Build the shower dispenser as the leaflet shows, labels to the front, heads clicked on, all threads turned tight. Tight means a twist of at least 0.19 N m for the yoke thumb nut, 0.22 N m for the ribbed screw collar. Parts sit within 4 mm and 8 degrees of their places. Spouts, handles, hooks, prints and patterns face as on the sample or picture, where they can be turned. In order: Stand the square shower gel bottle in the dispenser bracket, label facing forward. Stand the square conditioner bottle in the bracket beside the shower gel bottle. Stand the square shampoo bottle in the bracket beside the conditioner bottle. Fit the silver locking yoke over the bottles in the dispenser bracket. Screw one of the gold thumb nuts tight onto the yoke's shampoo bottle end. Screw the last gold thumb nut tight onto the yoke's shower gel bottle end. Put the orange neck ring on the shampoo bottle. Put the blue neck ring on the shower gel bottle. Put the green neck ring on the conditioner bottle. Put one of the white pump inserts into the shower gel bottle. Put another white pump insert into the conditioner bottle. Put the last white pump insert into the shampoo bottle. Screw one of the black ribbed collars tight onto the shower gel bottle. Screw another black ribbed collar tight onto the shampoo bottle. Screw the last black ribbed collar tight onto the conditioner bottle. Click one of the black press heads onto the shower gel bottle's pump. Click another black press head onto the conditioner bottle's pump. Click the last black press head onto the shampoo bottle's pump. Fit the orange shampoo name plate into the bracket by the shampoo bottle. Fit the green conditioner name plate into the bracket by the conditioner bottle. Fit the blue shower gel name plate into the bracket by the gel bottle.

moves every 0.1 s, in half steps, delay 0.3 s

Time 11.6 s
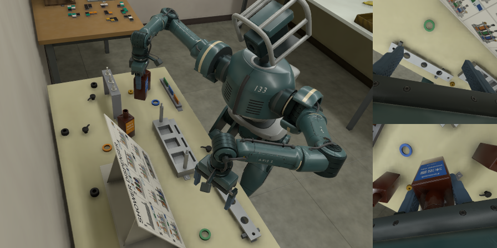C544 R469702520500600500487500401051e486662591 L534696380499600500427500568110e609651385

R512490484500494498500
R514490484500494498500
R514488484500494500500e470538464
R512488484500494500500e478514473 Le498498500
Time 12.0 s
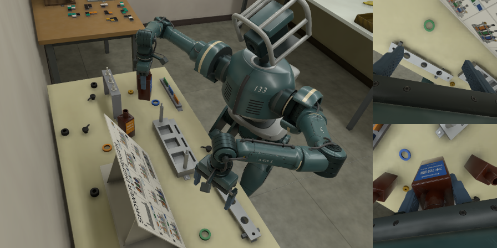C544 R472699517500600500492500400051e481670586 L534696380499600500427499568110e609651385

R514488482500494500500e484492479 Le498500500
R517486479500492500500e487484481 Le500504500
R519484477500492500500e488484478
R519484479500492500500e486486477 Le500498500
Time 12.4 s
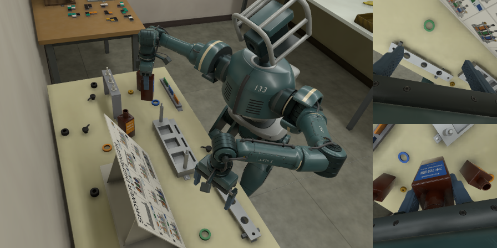C544 R475696513500600501497501400051e476674580 L534697380499600500427500568110e609651385

R519486479500490500500e487488474
R519486479500492500500e487488472
R524484471500490500500e483484467
R541484452500482498500
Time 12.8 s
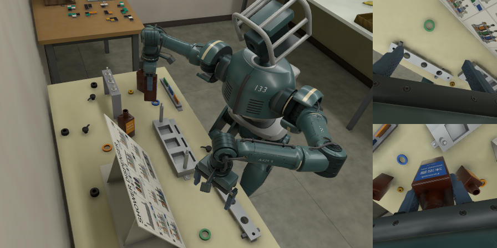C544 R479693508500600501504501400051e473671575 L534697380499600500427500568110e609651385

R557490434500476498500e467480420
R559518431500474500500e474482422
R549550442498474500500e483498442
R533578460498474500500e491518465
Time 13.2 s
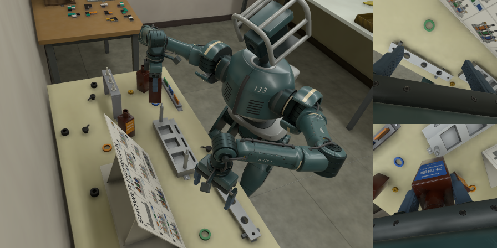C544 R486690500500600501514501401051e467667563 L534696381499600500427500568110e609651385

R519592477500476500500
R508588490500482498500
R503574497500490498500
R500558500498496500500
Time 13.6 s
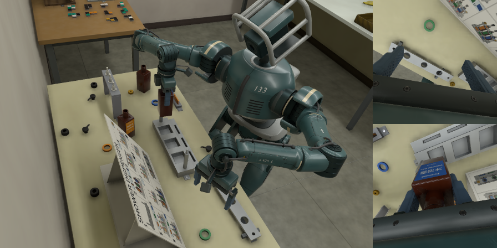C544 R496705489500600501535501406051e464670554 L534697380499600500427500568110e609652385

R500538500
R500518500500498500500
hold
hold
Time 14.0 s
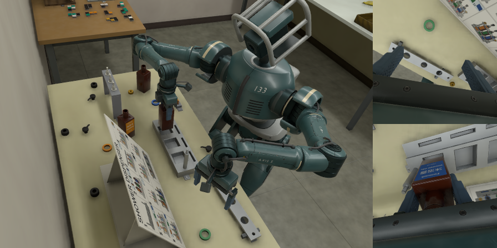C544 R496718489500600500539500408051e465675556 L534696380499600500427499568110e609652385

hold
R500502500
R500506502
R500510502
R500510500
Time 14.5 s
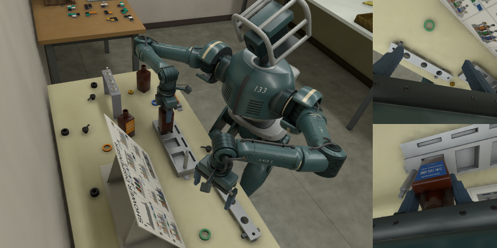C544 R496719489501600501540500408051e465675556 L534696380499600500427499568110e609652385

R500508500
R500508500
R500510500
R500510500
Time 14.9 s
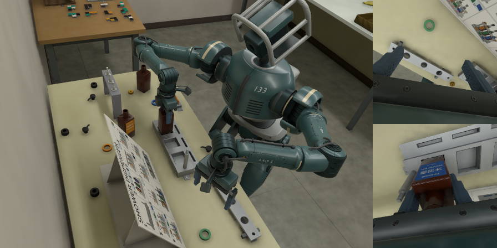C544 R497720489501600501540500408051e465676556 L534696380499600500427499568110e609652385

R500510500
R500510500
R500510500
R500510500
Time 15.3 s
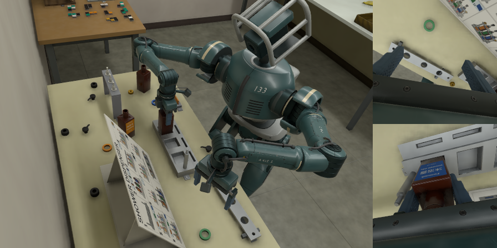C544 R497723489501600500540500408051e465677556 L534696380499600500427499568110e609652385

R500510500
R500510500
R500510500
R500510500
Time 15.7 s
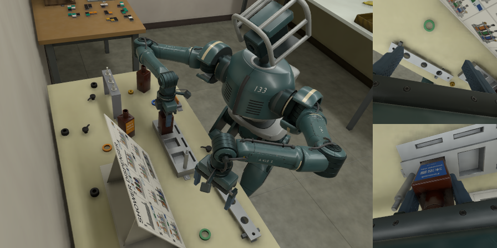C544 R497725489501600501540500408051e465678557 L534696380499600500427499568110e609652385

R500506500
hold
hold
R500502500500500500515
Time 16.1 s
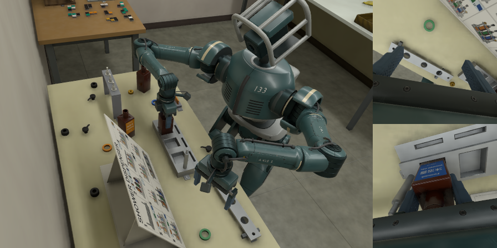C544 R497727489500600500540500408051e465678557 L534696380499600500427499568110e609652385

hold
hold
hold
R500494500
R500476500
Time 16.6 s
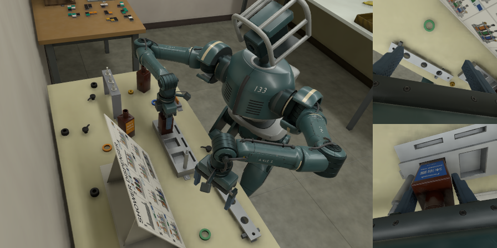C544 R497727489500600500540500408066e465678557 L534696380499600500427499568110e609652385

R500454500
R500428500
R493414504e499464494 Le500498500
R467428515
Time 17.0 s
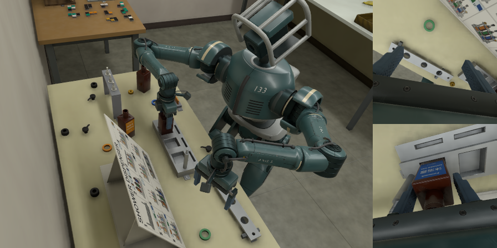C544 R497723489500600500540500408066e465677556 L534696380499600500427499568110e609652385

R442452530500502500500
R423486547500514500500
R421512562500528500500
R434518579500538500500
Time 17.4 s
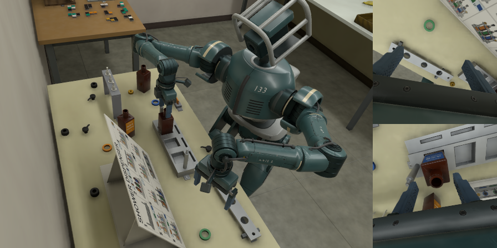C544 R492708491500600500540500408066e466671561 L534696380499600500427499568110e609651385

R454514594500544502500
R471510605500548502500
R484506605502546500500
R489502608502548500500e591496588
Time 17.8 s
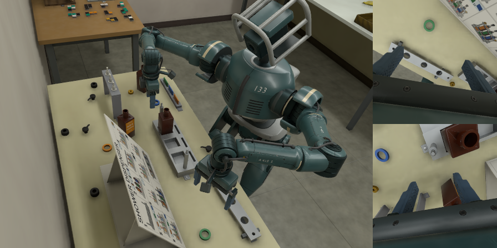C544 R477709505501600500519500402066e477672581 L534696380499600500427499568110e609651385

R491500610500548500500e598502576
R489498608500546500500
R485498609500546500500
R482496606502546500500e591480541
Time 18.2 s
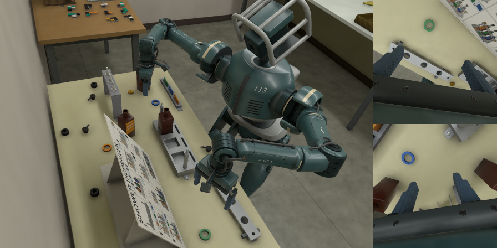C544 R473710528500600500483500401066e497671601 L534696380499600500427499568110e609651385

R479494604502544500500e582470529
R478492592500530500500e567468518
R479492580500516500500e551476512
R482492560502508501500e533482506
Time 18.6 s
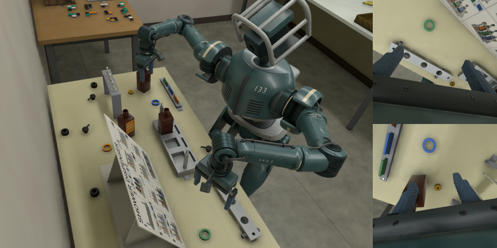C544 R469709552501600500450501413066e517668610 L534696380499600500427499568110e609651385

R489496538e515494502
R495498520
hold
hold
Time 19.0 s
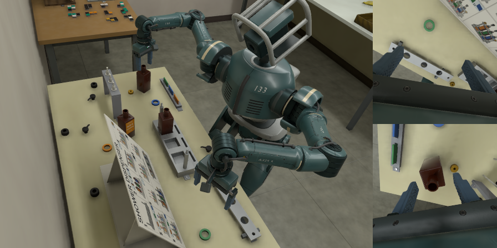C544 R465708567500600501440501420066e525664612 L534697380499600500427499568110e609651385

R500502498500500500509
R500516498
R498532499
R498552500
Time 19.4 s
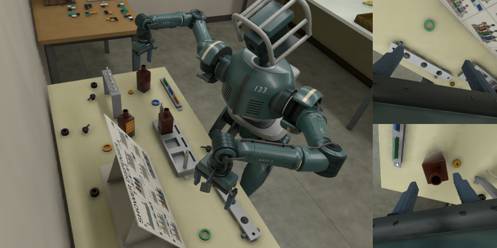C544 R465708569500600501440501420066e525664612 L534696380499600500427499568110e609651385

R500564500
R500562500
R500556500e498510500
R500542500
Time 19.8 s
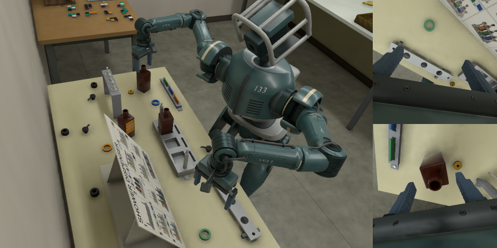C544 R465716569500600501440501420075e526665612 L534696380499600500427499568110e609651385

R500528500
R500514500
hold
hold
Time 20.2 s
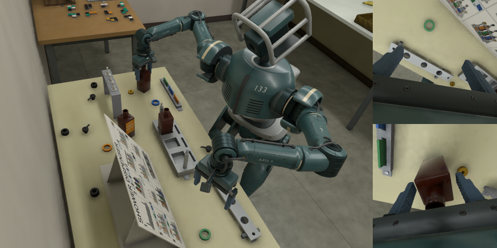C544 R465727569500600500440501420075e525666612 L534696380499600500427499568110e609651385

hold
R500500500500500500471
hold
hold
hold
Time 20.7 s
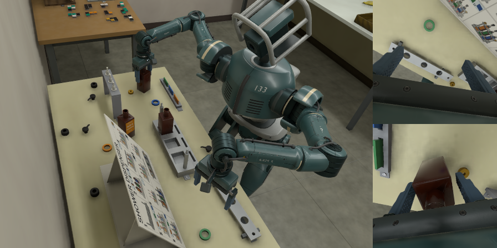C544 R465728568500600500440501420075e525666612 L534696380499600500427499568110e609651385

hold
hold
hold
R500500500500500500494
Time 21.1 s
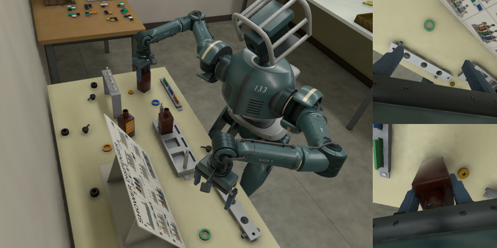C544 R465728568500600500440501420051e525666612 L534696380499600500427499568110e609651385

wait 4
R500478498
R501452496
R507426486500502500500
R513414472500504500500e489498497
R521412451500508500500e476496494
R526420433500510500500e466474488
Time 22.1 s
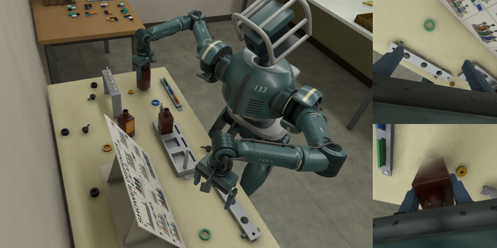C544 R465719567500600500440500420051e525665612 L534696380499600500427499568110e609651385

R531432420500512498500e456462482
R537446410500514498500e448460476
R537460404500514500500e439468472
R539468401498512500500e431472464
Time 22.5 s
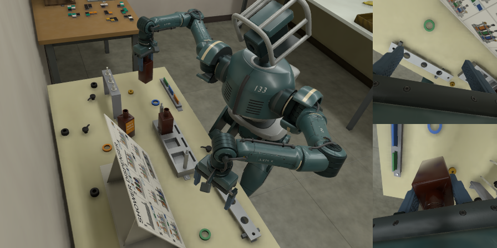C544 R470703556500600501435501424051e519660610 L534696380499600500427499568110e609651385

R540472397498512500500e418478455
R540476399500514498500e405492444
R531484422500510498500
R521488445498508499500e433522455
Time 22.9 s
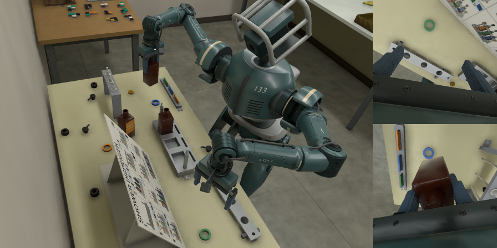C544 R478694536499600501428501431051e504654602 L534696380499600500427500568110e609651385

R516488459498506499500e458500465
R517490461498506500500
R517490454498506500500
R523482436500508500500
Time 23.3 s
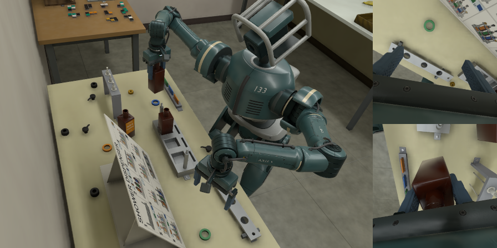C544 R484690520500600501423501436051e489655592 L534696381499600500427500568110e609651385

R532478417500510500500
R539476403498512500500
R540478399498512500500
R539488395498514499500e507422393
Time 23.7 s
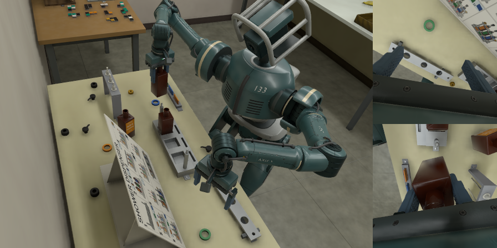C544 R488688510500600502420501441051e490634581 L534696381499600500427500568110e609651386

R539502395498514499500e486456390
R537526404498514500500e467488395
R534552415498514500500e459510397
R524578434498512500500e452530411
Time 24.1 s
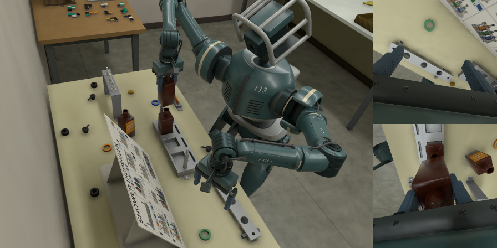C544 R497685488500600502414501449051e491617558 L534696380499600500427500568110e609651385

R513594455498512500500e447548429
R506598476498510500500e447558446
R501590489498506500500e454560464
R500572498e463554476
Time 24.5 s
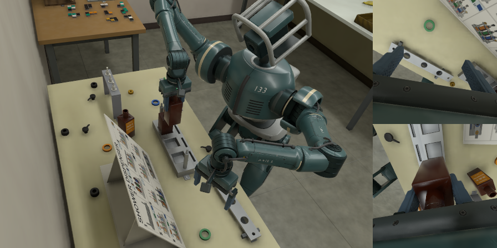C544 R504698472500600503410501457051e481622538 L534696380499600500427499568110e609651385

R498552500e476538486
R498528500
hold
hold
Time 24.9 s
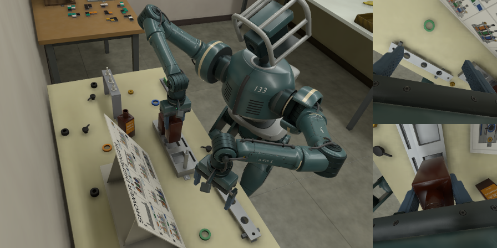C544 R505716470500600502408501460051e473633532 L534696380499600500427499568110e609651385

hold
R500502500
R500506500
R502510500502502500500
R502510500
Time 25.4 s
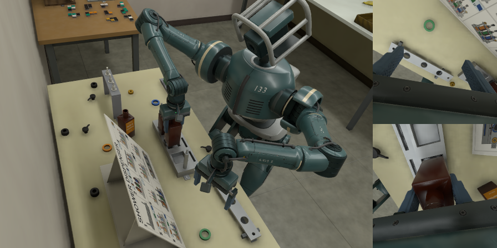C544 R505718470500600501408500460051e473634531 L534696380499600500427499568110e609651385

R500510500
R500510500
R500510500
R500508500
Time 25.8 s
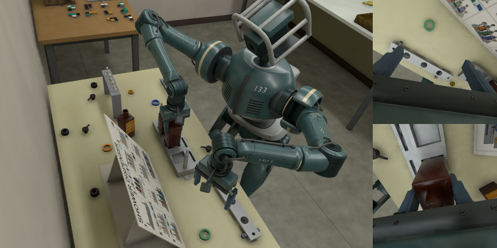C544 R505720470500600502408501461051e473634530 L534696380499600500427499568110e609651385

R500508500
R500510500
R500510500
R500510500
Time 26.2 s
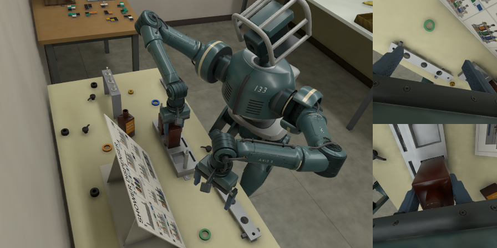C544 R505722470500600502408501461051e473635529 L534696380499600500427499568110e609651385

R500510500
R500510500
R500510500
R500510500
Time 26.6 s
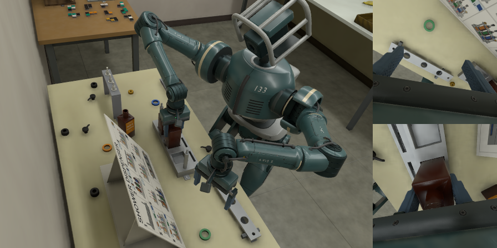C544 R505724470500600502408501461051e473635528 L534696380499600500427499568110e609651385

R500508500
hold
R500502500
hold
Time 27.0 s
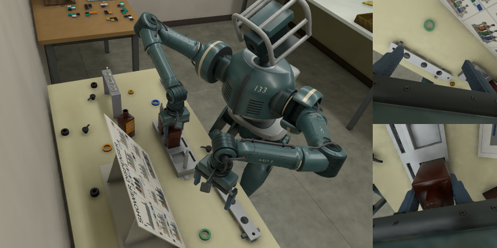C544 R505726470500600502408501461051e472636527 L534696380499600500427499568110e609651385

hold
R498502500500500500514
hold
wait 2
R502492500
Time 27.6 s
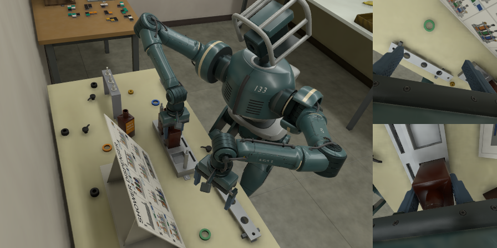C544 R505727470500600502408501461065e472636527 L534696380499600500427499568110e609651385

R502474500
R500450500
R500426500e510480530
R497412503500502500500e512478538
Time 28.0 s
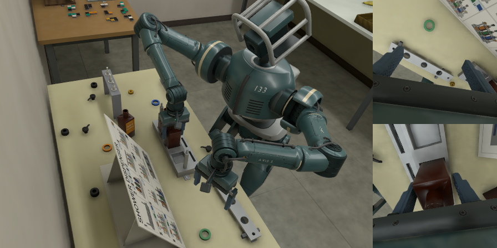C544 R505724470500600502408501461065e473635528 L534696380499600500427499568110e609651385

R492408510500506500500e513478544
R477424522500518500500e508486556
R453460541500540500500e501504570
R432490549500560500500e497520575
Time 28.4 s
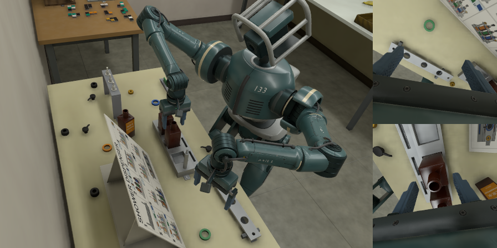C544 R504707471500600502407501463065e475630536 L534696380499600500427499568110e609651385

R420506541500568500500e494528566
R412512529500568500500e494528549
R408514520500568500500e494524534
R406514514500568502500e495518522
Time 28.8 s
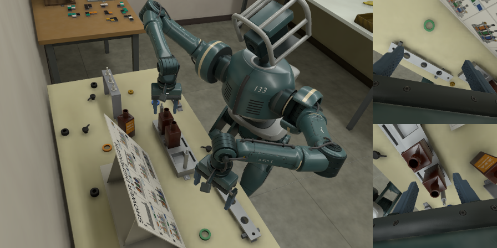C544 R491702479501600501400501501065e475634551 L534696381499600500427499568110e609651385

R406514512500568502500
R410514511500560502500
R420514510498542500500
R434512509498524500500
